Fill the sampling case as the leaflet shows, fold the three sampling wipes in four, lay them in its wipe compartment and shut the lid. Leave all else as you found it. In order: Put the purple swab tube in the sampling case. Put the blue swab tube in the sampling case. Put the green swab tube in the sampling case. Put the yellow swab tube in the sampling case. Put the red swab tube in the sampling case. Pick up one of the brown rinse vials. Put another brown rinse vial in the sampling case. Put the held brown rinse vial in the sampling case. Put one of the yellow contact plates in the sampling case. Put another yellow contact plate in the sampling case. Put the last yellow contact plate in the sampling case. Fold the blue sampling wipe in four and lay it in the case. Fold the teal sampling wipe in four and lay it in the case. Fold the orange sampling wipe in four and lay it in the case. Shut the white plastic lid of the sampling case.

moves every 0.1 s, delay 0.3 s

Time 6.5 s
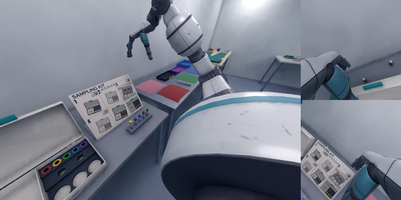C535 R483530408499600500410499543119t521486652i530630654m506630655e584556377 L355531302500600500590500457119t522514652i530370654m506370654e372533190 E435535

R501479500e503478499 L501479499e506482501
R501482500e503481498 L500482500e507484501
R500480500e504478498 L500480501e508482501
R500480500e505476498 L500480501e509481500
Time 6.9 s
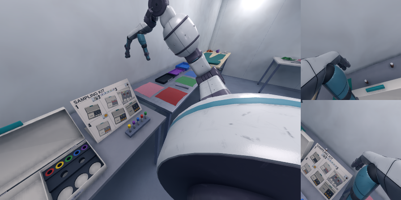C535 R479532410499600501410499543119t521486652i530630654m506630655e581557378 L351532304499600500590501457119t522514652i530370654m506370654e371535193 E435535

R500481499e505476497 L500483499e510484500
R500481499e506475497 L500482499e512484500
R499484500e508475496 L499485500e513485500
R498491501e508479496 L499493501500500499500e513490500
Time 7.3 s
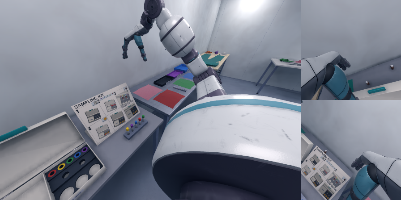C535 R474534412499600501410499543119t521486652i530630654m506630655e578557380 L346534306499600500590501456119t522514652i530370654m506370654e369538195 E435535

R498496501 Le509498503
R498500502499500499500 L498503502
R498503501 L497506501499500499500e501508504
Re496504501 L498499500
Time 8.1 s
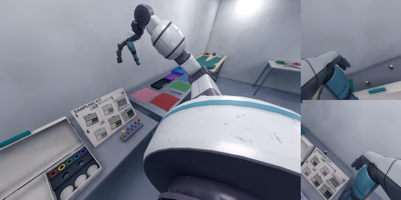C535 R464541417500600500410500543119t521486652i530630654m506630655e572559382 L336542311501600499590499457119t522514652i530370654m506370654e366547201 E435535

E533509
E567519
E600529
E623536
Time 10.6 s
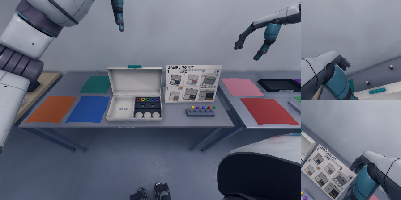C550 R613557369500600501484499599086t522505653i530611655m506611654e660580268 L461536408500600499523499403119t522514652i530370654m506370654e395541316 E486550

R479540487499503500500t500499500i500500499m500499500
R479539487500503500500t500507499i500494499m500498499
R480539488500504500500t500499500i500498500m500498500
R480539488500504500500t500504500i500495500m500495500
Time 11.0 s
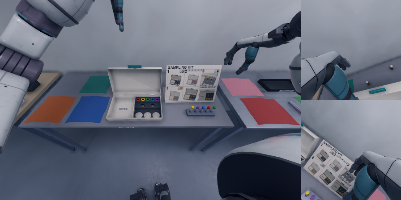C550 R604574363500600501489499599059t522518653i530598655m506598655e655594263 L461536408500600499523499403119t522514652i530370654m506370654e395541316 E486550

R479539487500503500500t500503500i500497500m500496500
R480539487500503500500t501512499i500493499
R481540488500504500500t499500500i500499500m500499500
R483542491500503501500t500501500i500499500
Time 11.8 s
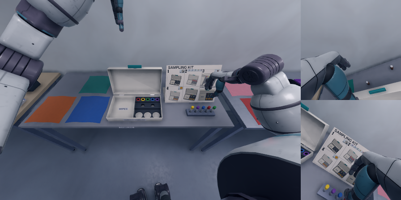C550 R588610353500600501500499600049t521523653i530592654m506594654e645615246 L461536408500600499523499403119t522514652i530370654m506370654e395541316 E486550

R500533503
R500523503
R500514502
R500506501
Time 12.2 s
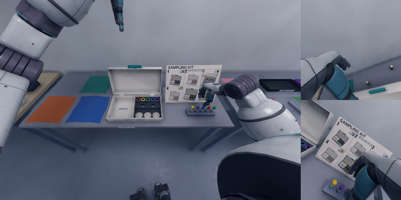C550 R586628354500600500500500600050t521523654i530594655m506594654e641621238 L461536408500600499523499403119t522514652i530370654m506370654e395541316 E486550

hold
hold
R500502500
R500505499
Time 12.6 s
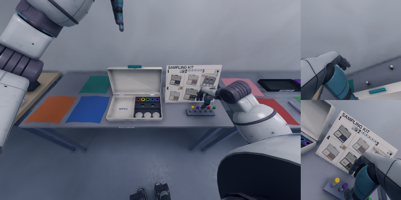C550 R586633355500600501500499600050t521523654i530594655m506594654e640622236 L461536408500600499523499403119t522514652i530370654m506370654e395541316 E486550

R500509499
R499512500
R499516500
R499518499499501500500
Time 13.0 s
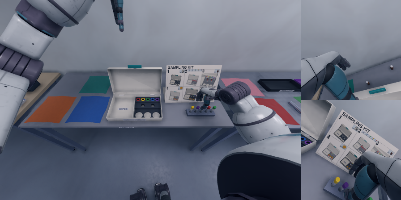C550 R586636354500600500500500600050t521523654i530594655m506594654e639623235 L461536408500600499523499403119t522514652i530370654m506370654e395541316 E486550

R499517499
R499514499
R499511499
R500506500
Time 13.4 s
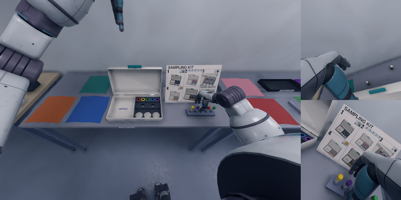C550 R586643354500600500501500600050t521523654i530594655m506594654e637625232 L461536408500600499523499403119t522514652i530370654m506370654e395541316 E486550

R500502500
hold
hold
R500500500t500503500i500498500m500499500
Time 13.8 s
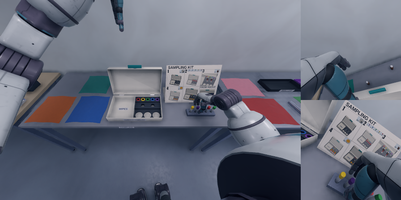C550 R586646354500600500501500600050t521523654i530594655m506594654e636625231 L461536408500600499523499403119t522514652i530370654m506370654e395541316 E486550

Rt500506500i500494500m500495500
Rt500506500
Rt500506500i500494500m500495500
Rt500505500i500494500m500495500
Rt500504500i500494500m500495500
Rt500505500i500494500m500495500
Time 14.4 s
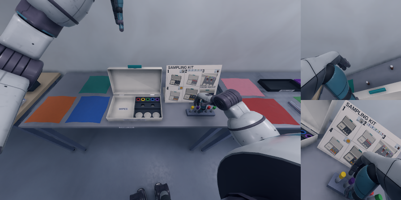C550 R586646354500600500501500600040t521528654i530588655m506589654e636625231 L461536408500600499523499403119t522514652i530370654m506370654e395541316 E486550

Rt500505500i500494500m500495500
Rt500505500i500494500m500495500
Rt500505500i500494500m500495500
Rt500505500i500494500m500495500
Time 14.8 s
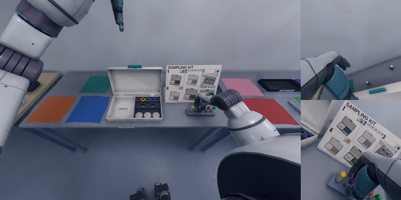C550 R586646354500600500501500600028t522534654i530581655m506584654e636625231 L461536408500600499523499403119t522514652i530370654m506370654e395541316 E486550

Rt500505500i500494500m500495500
Rt500505500i500494500m500495500
Rt500505499i500494499m500495500
Rt500502499i500497499m499500500
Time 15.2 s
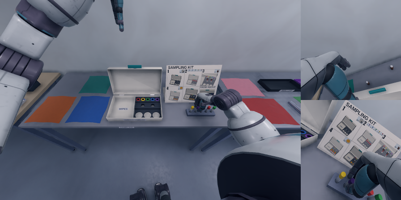C550 R586646354500600500501500600016t522540654i530574655m506577654e636625231 L461536408500600499523499403119t522514652i530370654m506370654e395541316 E486550

Rt500507498i500496498m500499499
Rt501514496i500493497m500497498
Rt501518494i500490496m501495497
Rt501511497i500494498m500496498
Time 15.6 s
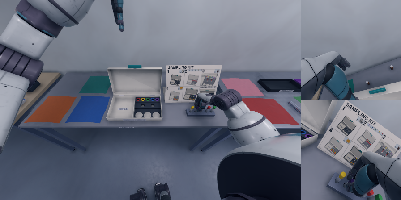C550 R586646354500600500501500600010t522542654i530570655m505575655e636625231 L461536408500600499523499403119t522514652i530370654m506370654e395541316 E486550

Rm501495498
hold
Rm501494498
hold
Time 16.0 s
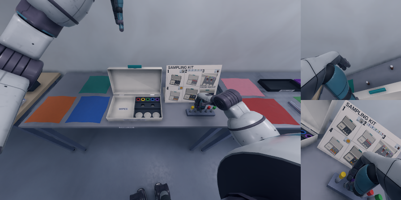C550 R586646354500600500501500600006t522545653i530568654m505576654e636625231 L461536408500600499523499403119t522514652i530370654m506370654e395541316 E486550

hold
R500496500
R500490500
R500480500
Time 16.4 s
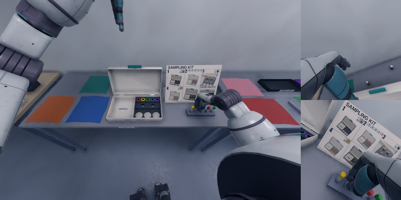C550 R586646354500600500501500600006t522545653i530567654m506576654e636625231 L461536408500600499523499403119t522514652i530370654m506370654e395541316 E486550

R500471500
R500462500e513487517
R498457501
R489460504500499500500t501511496i499495498m500493497
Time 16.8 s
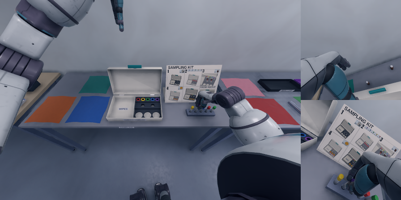C550 R585638354500600500501500600006t522545653i530567654m506576654e638624234 L461536408500600499523499403119t522514652i530370654m506370654e395541316 E486550

R478467507t501513496i499494498m500492497
R467480511t502514496i499493498
R459491513
R455499514t502514495
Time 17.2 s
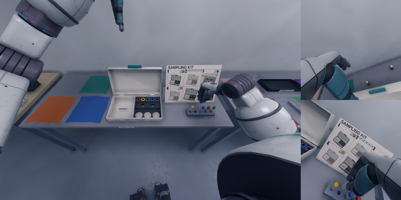C550 R580621356500600501501499600006t522545653i530567654m505575654e642618247 L461536408500600499523499403119t522514652i530370654m506370654e395541316 E486550

R455500514t501515495i500492497m501491496
R456500513
R456501513
R456501514
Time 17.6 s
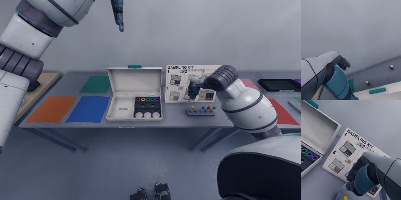C550 R562619361500600500501500600005t522546653i530567654m505575654e636619267 L461536408500600499523499403119t522514652i530370654m506370654e395541316 E486550

R455501514
R455501513
R456501513
R456500514
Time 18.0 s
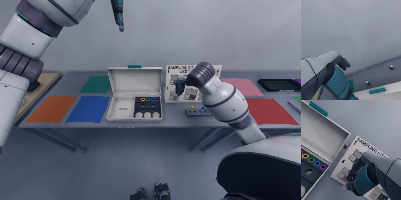C550 R543620368500600500501500600005t522546653i531566654m506575654e622624283 L461536408500600499523499403119t522514652i530370654m506370654e395541316 E486550

R456501513
R457506513
R461511513
R474519510
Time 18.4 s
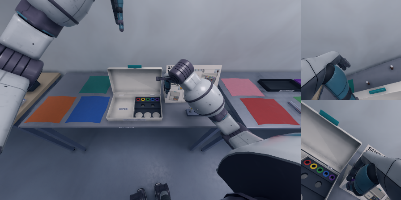C550 R523620374500600500501500600005t522546653i531566654m506575654e605628296 L461536408500600499523499403119t522514652i530370654m506370654e395541316 E486550

R488525507
R498522504
R501514502
R500506500
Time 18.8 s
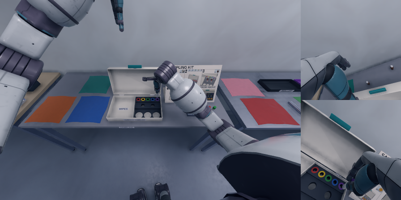C550 R512628378500600499501501600005t522546653i531566654m506575654e595631299 L461536408500600499523499403119t522514652i530370654m506370654e395541316 E486550

hold
R500501500
hold
Ri499494498m501490496
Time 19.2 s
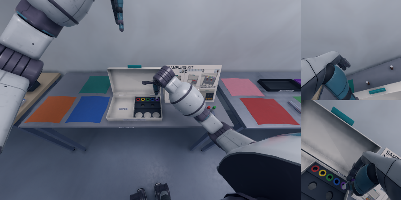C550 R511632379500600500501500600005t522546653i531566654m506575654e595633297 L461536408500600499523499403119t522514652i530370654m506370654e395541316 E486550

hold
R500500501
R501502502
R502504506
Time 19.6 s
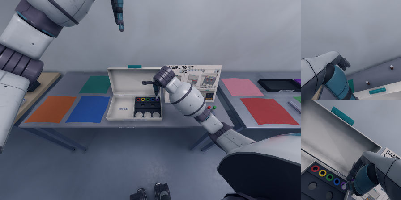C550 R512632379500600500501500600005t522546653i530566654m506575654e596633297 L461536408500600499523499403119t522514652i530370654m506370654e395541316 E486550

R504508510
R505510511
R504513509e506499497
R503512506501500500500e506500496
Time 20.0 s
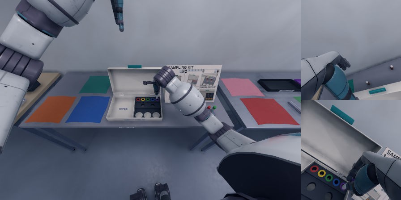C550 R513634382500600500501500600005t522546653i530566654m506575654e596632297 L461536408500600499523499403119t522514652i530370654m506370654e395541316 E486550

R502509503e504501496
R500505500
hold
R500500500
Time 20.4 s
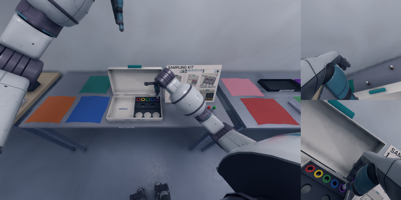C550 R514639384500600500501500600005t522546653i530566654m506575654e598632296 L461536408500600499523499403119t522514652i530370654m506370654e395541316 E486550

hold
Rm501489495
R500501500
R500502500
R500503500
R500504500
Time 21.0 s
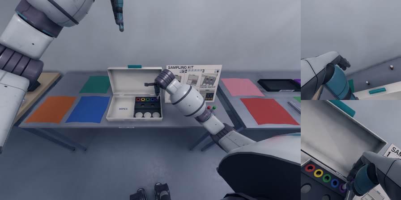C550 R514639384500600500501500600005t522546653i530566654m506575654e598633295 L461536408500600499523499403119t522514652i530370654m506370654e395541316 E486550

R500504500
R500504500
R500505500
R500505500
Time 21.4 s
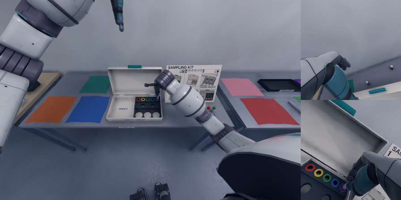C550 R514641384500600500501500600005t522546653i530566654m506575654e598633295 L461536408500600499523499403119t522514652i530370654m506370654e395541316 E486550

R500504500
R500504500
R500504500
R500504500
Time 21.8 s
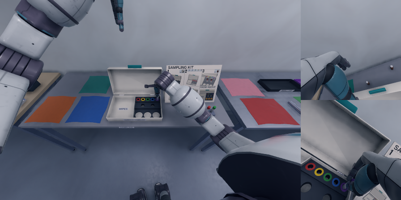C550 R514643385500600500501500600005t522546653i530566654m506575654e598634294 L461536408500600499523499403119t522514652i530370654m506370654e395541316 E486550

R500504500
R500504500
R500504500
R500504500
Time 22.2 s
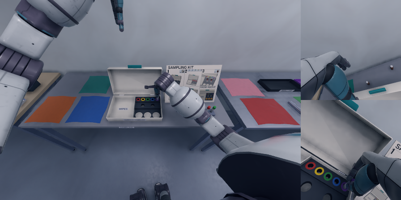C550 R514644384500600500501500600005t522546653i530566654m506575654e598634293 L461536408500600499523499403119t522514652i530370654m506370654e395541316 E486550

R500504500
R500504500
R500504500
R500504500
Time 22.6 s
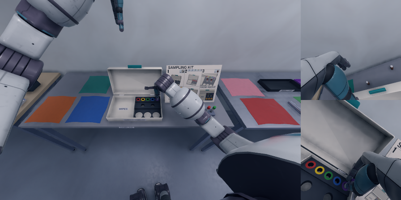C550 R514646385500600500501500600005t522546653i530566654m506575654e599634292 L461536408500600499523499403119t522514652i530370654m506370654e395541316 E486550

R500504500
R500500500
hold
hold
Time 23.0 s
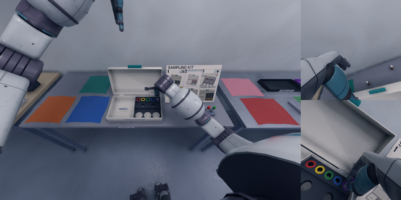C550 R514647385500600501501499600004t522546653i530566654m506575654e599635292 L461536408500600499523499403119t522514652i530370654m506370654e395541316 E486550

hold
hold
hold
Rt501508498i499497499m500494497
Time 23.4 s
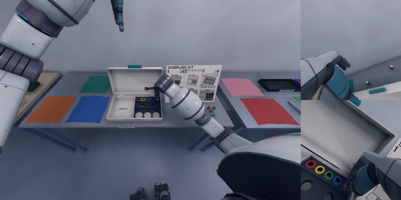C550 R514647385500600500501500600005t522546653i530566654m506575654e598635292 L461536408500600499523499403119t522514652i530370654m506370654e395541316 E486550

Rt500501500i500499500m500499500
Rt500499500i500501500m500501500
hold
Rt500499500i500502500m500501500
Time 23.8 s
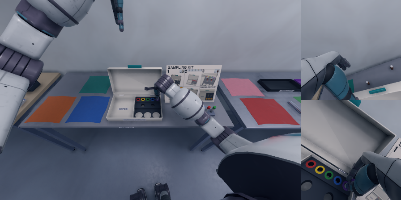C550 R514647385500600501501499600005t522545653i530566654m506575654e598635292 L461536408500600499523499403119t522514652i530370654m506370654e395541316 E486550

Ri500502500m500501500
Rt500496500i500506500m500504500
Rt500491499i500515500m501509499
Rt500492500i500516500
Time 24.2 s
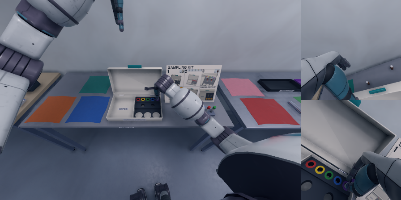C550 R514647385500600501501499600008t522544653i530567654m505577655e598635292 L461536408500600499523499403119t522514652i530370654m506370654e395541316 E486550

Ri500509501m500504500
Rm500499501
Rm500497501
Rm500496500
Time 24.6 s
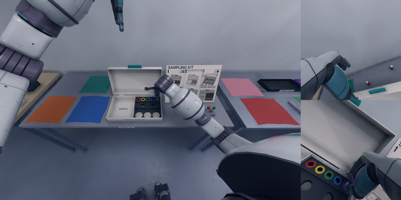C550 R514647385500600501501499600027t522536653i530581654m506586654e598635292 L461536408500600499523499403119t522514652i530370654m506370654e395541316 E486550

hold
hold
R500495500499500500500
R500489499
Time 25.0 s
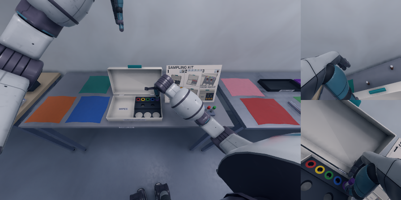C550 R514647385500600501501499600027t522535653i530582655m506582655e598635292 L461536408500600499523499403119t522514652i530370654m506370654e395541316 E486550

R501480498
R504474494
R513476483
R523483471t500498500i500502500m500502500
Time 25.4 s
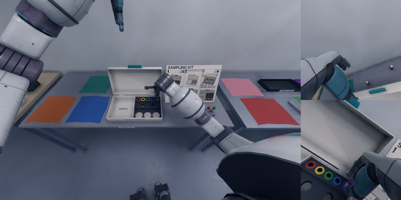C550 R514644384500600500501500600027t522535653i530582655m506581654e598634294 L461536408500600499523499403119t522514652i530370654m506370654e395541316 E486550

R531488468t500494500i500505500m500505500
R536490472499501500500t500491500i500508500m500509500
R540495479m500507500e539488475
R544499486
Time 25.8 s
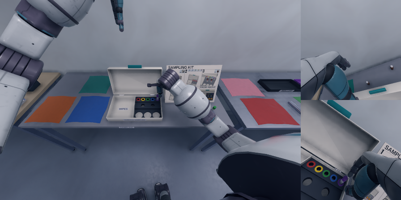C550 R521634375500600500501500600028t522534653i530582655m506582654e607632289 L461536408500600499523499403119t522514652i530370654m506370654e395541316 E486550

R546500489
R546501490
R546501491
R546501491
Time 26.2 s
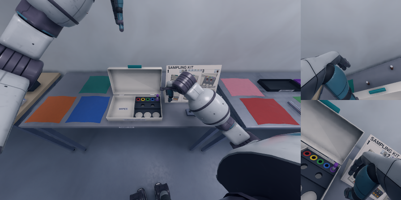C550 R539632367500600500501500600043t521526653i530590655m506590654e624626277 L461536409500600499523499403119t522514652i530370654m506370654e395541316 E486550

R546500490
R546500490
R546501491
R545501491
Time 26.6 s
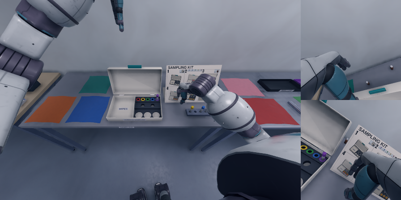C550 R558632363500600500501500600044t521526653i530590655m506590654e640617262 L461536409500600499523499403119t522514652i530370654m506370654e395541316 E486550

R545501491e514490462
R545502491
R542509491
R535517493
